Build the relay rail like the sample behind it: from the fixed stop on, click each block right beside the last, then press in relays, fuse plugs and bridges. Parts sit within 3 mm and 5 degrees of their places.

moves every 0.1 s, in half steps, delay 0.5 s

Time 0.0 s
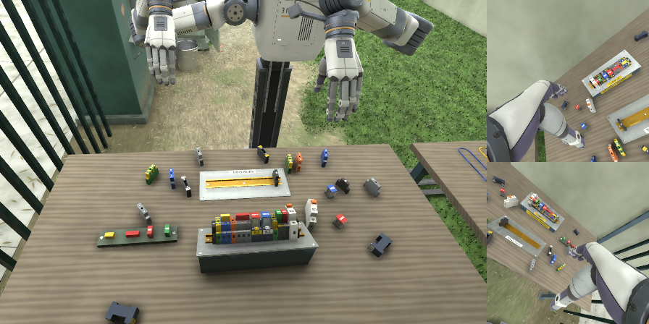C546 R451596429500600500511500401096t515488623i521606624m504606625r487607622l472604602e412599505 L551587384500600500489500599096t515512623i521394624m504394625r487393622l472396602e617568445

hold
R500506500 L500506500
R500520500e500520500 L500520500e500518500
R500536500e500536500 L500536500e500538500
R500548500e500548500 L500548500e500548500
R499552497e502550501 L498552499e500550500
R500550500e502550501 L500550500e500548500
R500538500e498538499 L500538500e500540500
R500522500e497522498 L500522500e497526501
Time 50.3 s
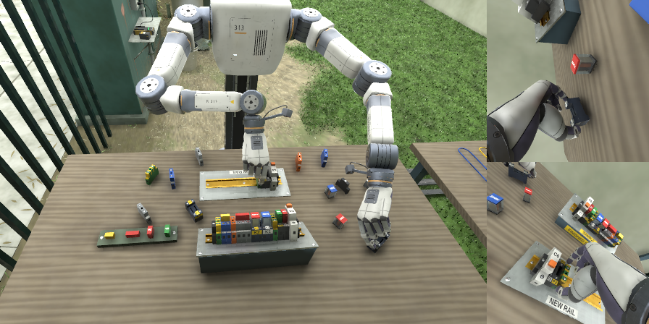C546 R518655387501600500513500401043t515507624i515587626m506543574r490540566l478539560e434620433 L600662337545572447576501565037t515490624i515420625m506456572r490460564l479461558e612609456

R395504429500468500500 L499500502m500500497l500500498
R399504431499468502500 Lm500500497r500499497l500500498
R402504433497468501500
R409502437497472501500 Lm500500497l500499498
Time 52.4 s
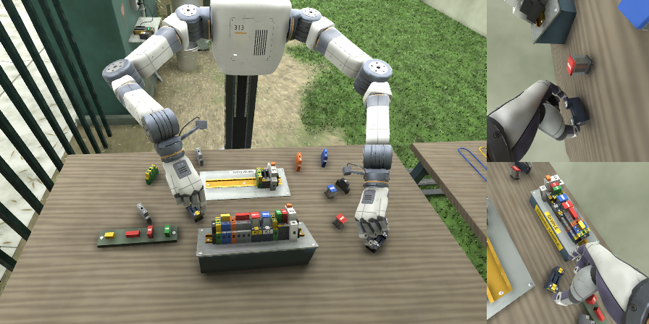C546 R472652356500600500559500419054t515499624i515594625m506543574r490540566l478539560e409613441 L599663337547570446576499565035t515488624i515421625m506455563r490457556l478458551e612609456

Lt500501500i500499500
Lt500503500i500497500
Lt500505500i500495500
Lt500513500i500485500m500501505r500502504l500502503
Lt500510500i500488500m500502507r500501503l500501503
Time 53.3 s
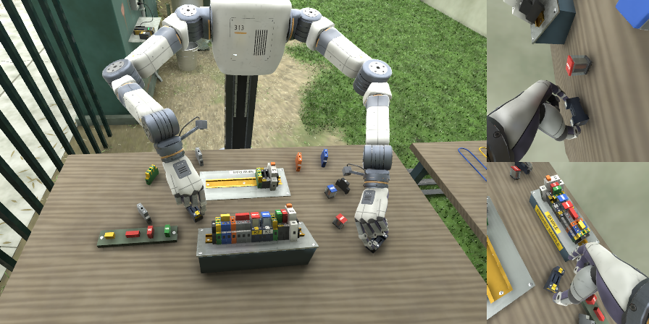C546 R472653356500600500559500419054t515499624i515594625m506543574r490540566l478539560e409613441 L599664338547570446576499565045t515495624i515414626m506456564r490457556l478458551e612609456

L500474500502500501500r500500502
L503456499504500505500m500500501r500500502
L505450496515498514500r500500502l500500501
L506460494526498522500
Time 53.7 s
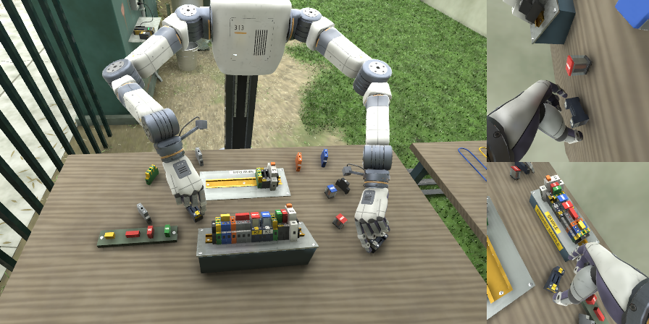C546 R472652356500600500559500419054t515499624i515594625m506543574r490540566l478539560e409613441 L599663337547570446576499565055t515501624i515406625m506457573r490459562l478460556e612609456

L501472494527500525500r500501501
L499486497521500519500
L498494499512500512500
R500500500
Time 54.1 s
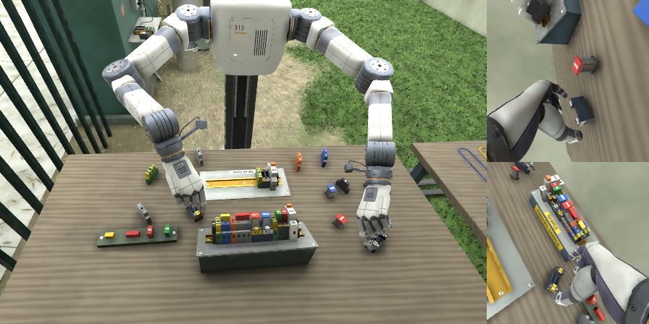C546 R472652356500600500559500419054t515499624i515594625m506543574r490540566l478539560e409613441 L600658337546572448576499565054t515500624i515406625m506456574r490459564l479461559e612605455

hold
hold
hold
L500520500500498500500t500495500i500505500
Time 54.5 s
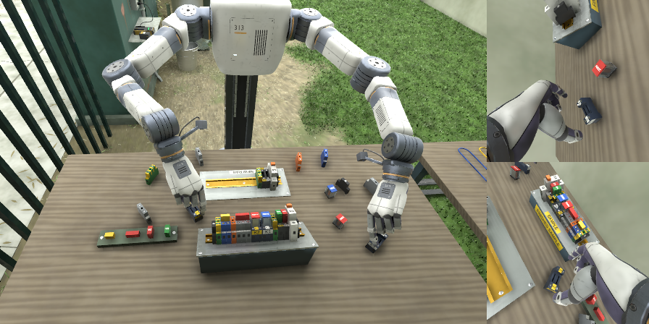C546 R472653356500600500559500419054t515499624i515594625m506543574r490540566l478539560e409613441 L599653337533586462575500566054t515500624i515406625m506456574r490460566l479461559e605604450

L500538500
L500548500i500505500
L501542498t500496500i500505500
L500534500t500496500i500505500
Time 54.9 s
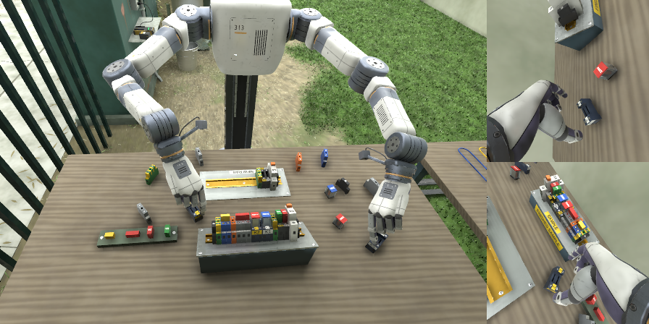C546 R472653356500600500559500419054t515499624i515594625m506543574r490540566l478539560e409613441 L600653337533587462575500566054t515500624i515406625m506456574r490460566l479461559e605604450

L500520500t500496500i500505500
L500510500t500496500i500505500
Lt500496500i500505500
Lt500496500i500505500
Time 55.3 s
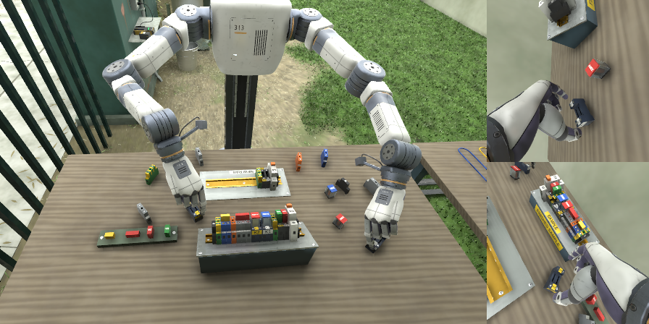C546 R472653356500600500559500419054t515499624i515594625m506543574r490540566l478539560e409613441 L600661337533587463575500566046t515495624i515412625m506456574r490460566l479461559e603608450

Lt500496500i500505500
hold
Lt501489499i501511499m500500497r500499498l500499498
L499494502t502481498i502518497r500500497l501500497
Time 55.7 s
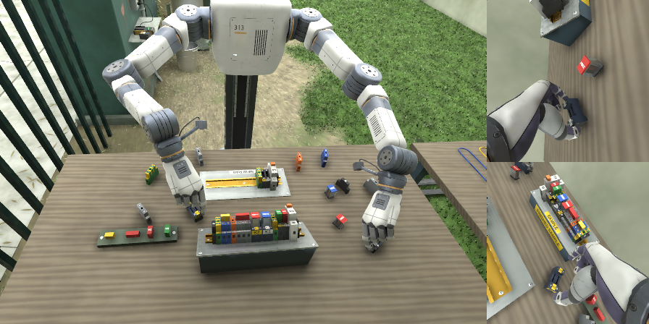C546 R472653356500600500559500419054t515499624i515594625m506543574r490540566l478539560e409613441 L600664337533587463575500566037t515490624i515419625m506456574r490460566l479461559e602609450

L494472510t501480498i502520497m500500497
L482446522498498499500t501479497i502522496m500500497r500500497l501499497e556464523
L459434538498490499500t501478497m500500497r500500497l501500498e566446530
L431440550500482500500m500500497l500500498
L408460555502474501500m500500497r500500497l500500498e529466517
L394476554502468501500e505486503
